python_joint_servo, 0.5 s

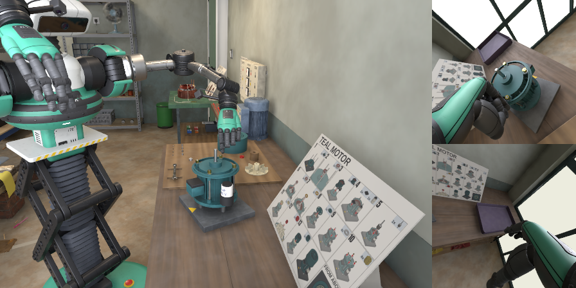R joints 109 61 -70 114 -99 95 -129, 461 -212 424, 0 0 -100, 100 0 0, 96, tips 15 -12 123, 21 106 124, 4 106 125, -13 107 122, -28 104 102. L joints 107 69 -112 95 117 -49 -39, 514 280 178, -1 -1 -100, -60 80 0, 0, tips 21 -44 80, 17 -47 124, 6 -44 74, -10 -40 66, -22 -38 59. Torso joints 307. Base. Camera 1042 -465 539, -56 75 -35, 80 60 0
right.servo_j([1.906, 1.058, -1.226, 1.982, -1.730, 1.657, -2.255])
right.gripper.move(0.096)
right.move_thumb(0.015, -0.012, 0.123)
right.move_index(0.021, 0.106, 0.124)
right.move_middle(0.004, 0.106, 0.125)
right.move_ring(-0.013, 0.107, 0.122)
right.move_little(-0.028, 0.104, 0.102)
left.servo_j([1.874, 1.199, -1.963, 1.657, 2.042, -0.852, -0.672])
left.gripper.move(0.000)
left.move_thumb(0.021, -0.044, 0.080)
left.move_index(0.017, -0.047, 0.124)
left.move_middle(0.006, -0.044, 0.074)
left.move_ring(-0.010, -0.040, 0.066)
left.move_little(-0.022, -0.038, 0.059)
torso.move(0.307)
base.move(0.000, 0.000, 0.000)

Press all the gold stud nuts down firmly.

right.servo_j([1.906, 1.059, -1.225, 1.983, -1.730, 1.658, -2.255])
left.servo_j([1.851, 1.162, -1.954, 1.692, 2.020, -0.826, -0.645])
left.move_thumb(0.021, -0.044, 0.081)
left.move_index(0.017, -0.048, 0.124)
left.move_middle(0.006, -0.044, 0.075)
